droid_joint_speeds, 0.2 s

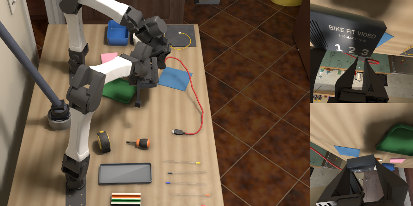R joints 52 18 96 24 82 -30, 354 85 948, 29 60 -74, -96 17 -24, 70. L joints 24 0 110 32 100 9, 420 166 973, 62 -9 -78, 18 98 4, 20. Camera 224 -1204 2232, 8 67 -73, 99 -11 2

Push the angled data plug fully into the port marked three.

[0.00, 0.00, 0.00, -0.01, -0.02, 0.00, 0.21, 0.00, -0.02, 0.00, 0.06, 0.04, 0.03, 0.87]
